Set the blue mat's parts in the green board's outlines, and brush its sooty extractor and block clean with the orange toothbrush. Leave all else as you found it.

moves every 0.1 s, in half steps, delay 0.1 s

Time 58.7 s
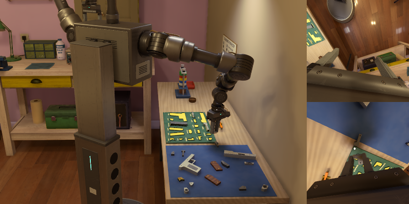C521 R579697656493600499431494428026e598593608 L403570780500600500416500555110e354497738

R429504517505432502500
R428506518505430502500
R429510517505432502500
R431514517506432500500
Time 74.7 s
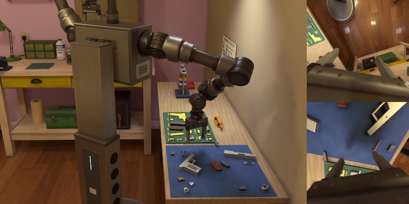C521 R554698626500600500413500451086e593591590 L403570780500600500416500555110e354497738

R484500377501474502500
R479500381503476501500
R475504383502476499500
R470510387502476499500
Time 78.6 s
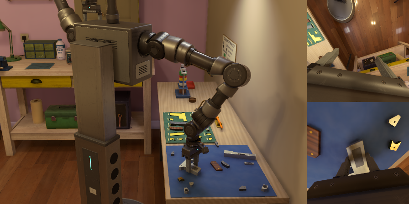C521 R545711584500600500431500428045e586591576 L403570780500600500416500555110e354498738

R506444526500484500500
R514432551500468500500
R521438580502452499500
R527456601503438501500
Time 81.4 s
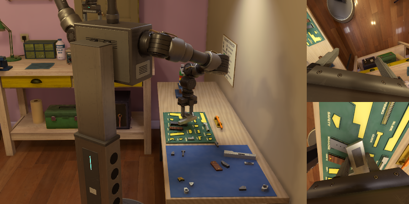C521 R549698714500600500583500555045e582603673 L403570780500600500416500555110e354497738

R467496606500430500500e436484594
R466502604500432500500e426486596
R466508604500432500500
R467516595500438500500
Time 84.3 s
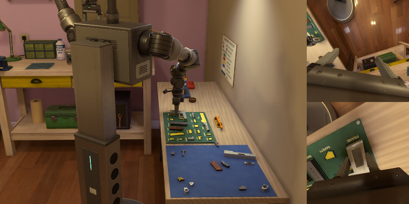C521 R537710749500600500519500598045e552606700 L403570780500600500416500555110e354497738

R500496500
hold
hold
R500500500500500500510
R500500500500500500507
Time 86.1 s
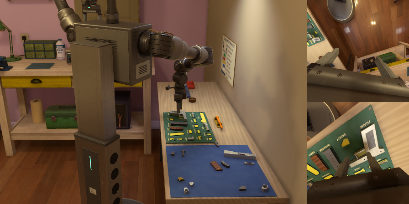C521 R542698730500600500532500595052e573599686 L403570780500600500416500555110e354497738

R527496378500524500500
R527500379500524500500
R527502378498524501500
R527500378498526501500
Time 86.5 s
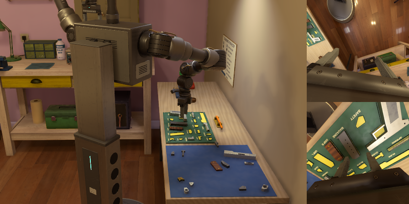C521 R547697707500600501547499588052e586600668 L403570780500600500416500555110e354497738

R527500378498524501500
R527500379500524500500
R527500379500524500500
R527500379500524500500
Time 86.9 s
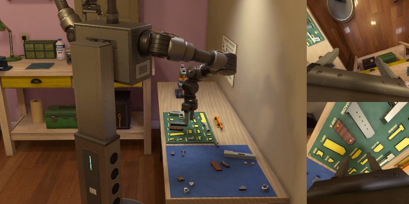C521 R553697684500600500560500580052e594600648 L403570780500600500416500555110e354497738

R527500379498524501500
R527500379498524501500
R527500378500524500500
R527500379500524500500
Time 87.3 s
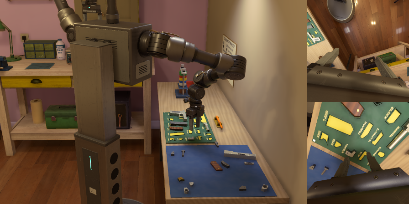C521 R558697661500600500572500569052e598598624 L403570780500600500416500555110e354497738

R527500379500524500500
R527500379500524500500
R526500380500524500500
R527500379500524500500
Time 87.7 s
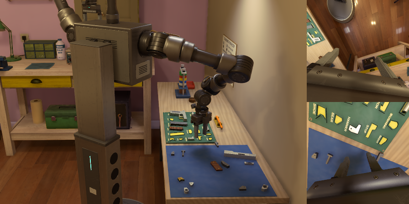C521 R564697638500600500582500557052e596591598 L403570780500600500416500555110e354497738

R527500379500524500500
R529500379500524500500
R527500379500524500500
R526504380500524500500
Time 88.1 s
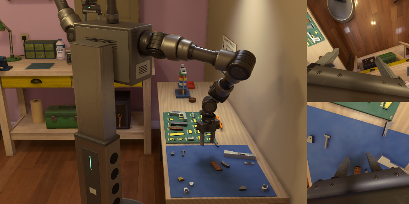C521 R569697616500600500590500543052e590580579 L403570780500600500416500555110e354497738

R525510385500524500500
R523518396500520500500
R522528414500518500500
R515534440500512500500
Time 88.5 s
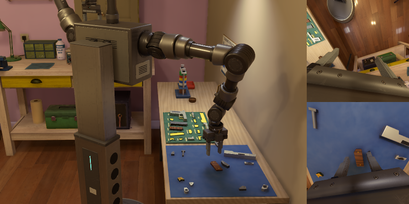C521 R574701594500600500596500529052e586573571 L403570780500600500416500555110e354497738

R506536467
R501528487500502500500
R499516496
R500506500
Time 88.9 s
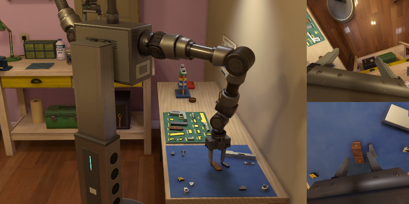C521 R575706591500600500596500527052e587577573 L403570780500600500416500555110e354497738

hold
R500500500
hold
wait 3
R498500501
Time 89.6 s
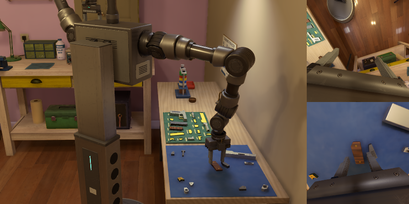C521 R575706591500600500596500527052e587577573 L403570780500600500416500555110e354497738

hold
hold
R500500500
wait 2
R501502502500500500493
R501504502
R503508501500502500500
R502514499
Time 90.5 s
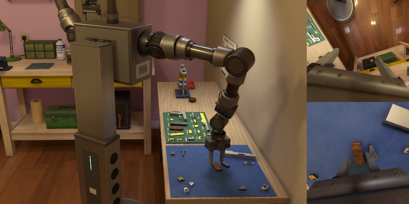C521 R575707592500600500596500527045e587577574 L403570780500600500416500555110e354497738

R500520500
R498524501
R500518500
R500512500
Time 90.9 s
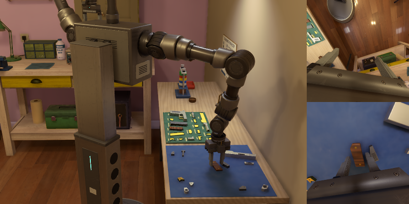C521 R575711591500600500596500526045e588581576 L403570780500600500416500555110e354497738

hold
hold
hold
R500500500500500500478
hold
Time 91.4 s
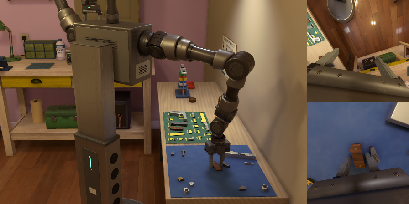C521 R575712592500600500596500526045e588582576 L403570780500600500416500555110e354497738

hold
hold
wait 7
R500498500
R500496500
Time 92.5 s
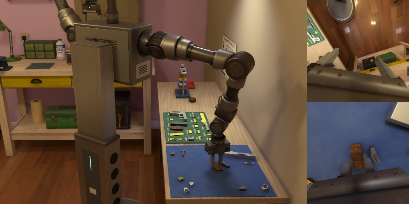C521 R575712591500600500596500526030e588582576 L403570780500600500416500555110e354497738

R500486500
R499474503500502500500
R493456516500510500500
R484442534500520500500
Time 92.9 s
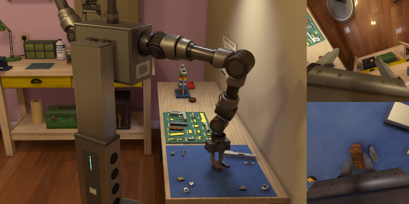C521 R575707592500600500597500525030e587578574 L403570780500600500416500555110e354497738

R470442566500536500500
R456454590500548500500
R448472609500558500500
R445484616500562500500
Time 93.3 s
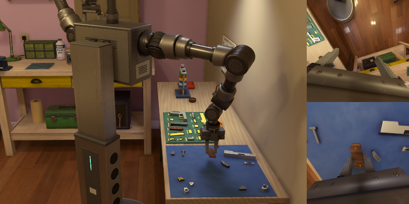C521 R566698610500600500600500491030e588577575 L403570780500600500416500555110e354497738

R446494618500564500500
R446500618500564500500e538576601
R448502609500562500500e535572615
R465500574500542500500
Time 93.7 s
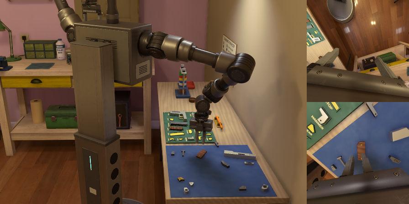C521 R556697631500600501588500453023e594590592 L403570780500600500416500555110e354497738

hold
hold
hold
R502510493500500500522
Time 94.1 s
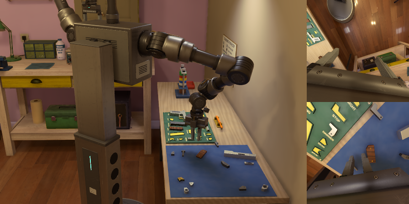C521 R555697633500600500586500450023e595593597 L403570780500600500416500555110e354497738

R504522490
R512538480
R517546467
R521536455
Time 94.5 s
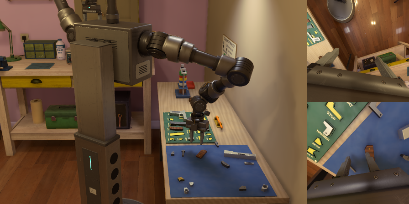C521 R557703630500600500586500449045e594594595 L403570780500600500416500555110e354497738

R523520450
R523506454
R518502463
R511500478
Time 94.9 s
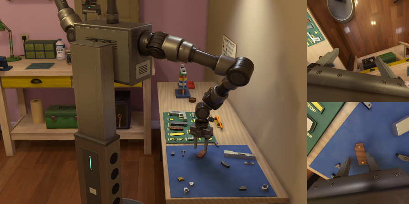C521 R561706621500600500586500450045e592591588 L403570780500600500416500555110e354497738

R503502492
R500502500
hold
hold
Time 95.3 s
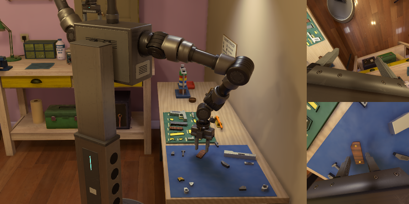C521 R561706620500600500586500450045e592590587 L403570780500600500416500555110e354497738

R500506500500502500500
R500514500
R498522501
R500526500
R500522500
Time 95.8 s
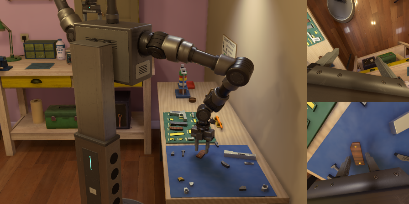C521 R561710620500600500586500449045e592593588 L403570780500600500416500555110e354497738

R500514500
hold
hold
hold
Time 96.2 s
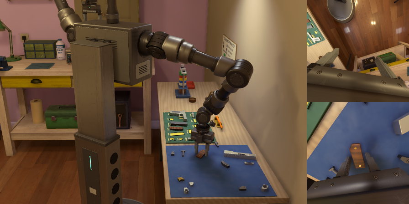C521 R561712620500600500586500449045e592594589 L403570780500600500416500555110e354497738

R501500502500500500478
hold
hold
hold
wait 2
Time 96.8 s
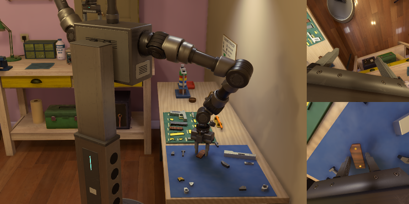C521 R561712621500600500586500449044e592594589 L403570780500600500416500555110e354497738

hold
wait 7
R499498498
hold
R500492500
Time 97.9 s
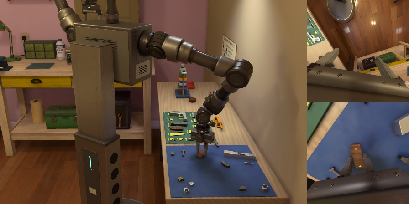C521 R561712620500600500586500449030e592594589 L403570780500600500416500555110e354497738

R500482500
R497466510500504500500
R489448522500510500500
R477442546498520501500
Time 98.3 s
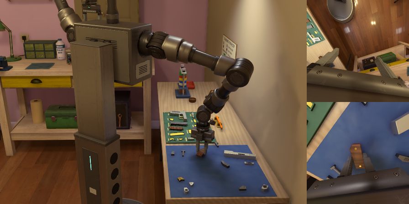C521 R561707621500600500585500448030e592591588 L403570780500600500416500555110e354497738

R466448572498530501500
R456464595498538501500e525540600
R453478605500542500500e525548628
R453488603500544500500e514552643
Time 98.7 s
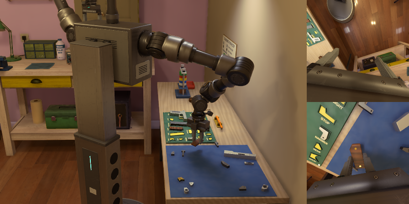C521 R554698635500600500573500432030e596596602 L403570780500600500416500555110e354497738

R453496603500544500500e505550649
R450500602500544500500
R449504600497544499500
R450508602497544499500
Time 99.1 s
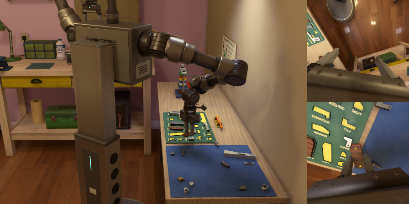C521 R545697654500600500551501414030e595605630 L403570780500600500416500555110e354497738

R452514601500544500500
R456522590500540500500
R465534574500534500500
R475540551500524500500
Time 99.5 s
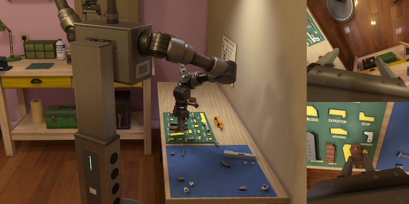C521 R536701672500600499526499404030e588611652 L403570780500600500416500555110e354497738

R487540527
R495530509
R499518503502502499500
hold
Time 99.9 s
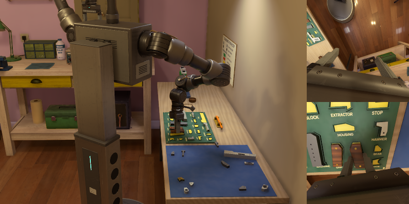C521 R533707677500600499519499402030e585615654 L403570780500600500416500555110e354497738

hold
hold
R499502498500498500500
R499506498
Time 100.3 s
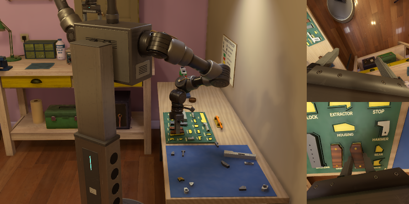C521 R533708678500600500518500402030e585616653 L403570780500600500416500555110e354497738

R499510498
R499512498
hold
R500504500
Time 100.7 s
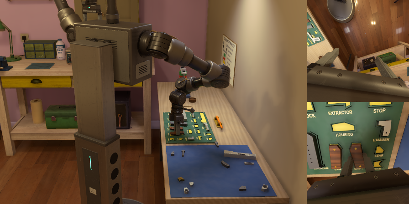C521 R533710677500600500519500402030e585617653 L403570780500600500416500555110e354497738

R500502500
hold
hold
R500502500500500500535
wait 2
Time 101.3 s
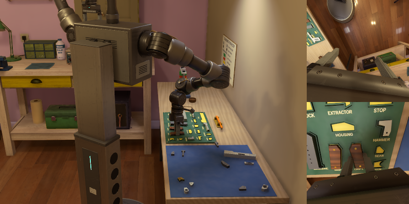C521 R533710677500600500519500402037e585617653 L403570780500600500416500555110e354497738

hold
hold
hold
hold
hold
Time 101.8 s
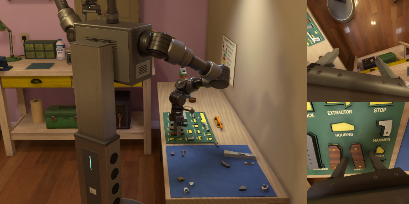C521 R533710677500600500519500402065e585617653 L403570780500600500416500555110e354497738

R500492500
R500482500
R501466491
R501452476500504500500e517470500
R503448449498508501500e523468482
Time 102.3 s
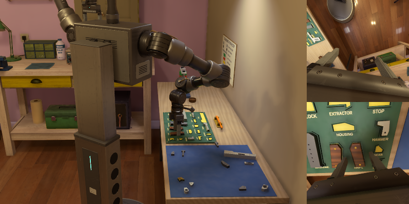C521 R533706676500600500519500402065e586614653 L403570780500600500416500555110e354497738

R506454418498514501500e527474455
R507466394500518500500e529486426
R509480380500520500500
R508490379500520500500
